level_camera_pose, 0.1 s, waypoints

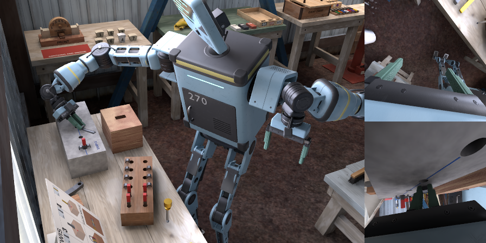R -437 970 1363, 70 64 -32, 41 1 91, 13. L 355 734 914, 0 100 0, -81 0 58, 110. Base. Camera 1095, 2 56 83, 100 -3 0
R391742591570564468541501591013 L589684479500600500419500558110 B500500500

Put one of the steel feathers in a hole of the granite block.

R390738592565570470537505593000 L589683479500600500419500558110
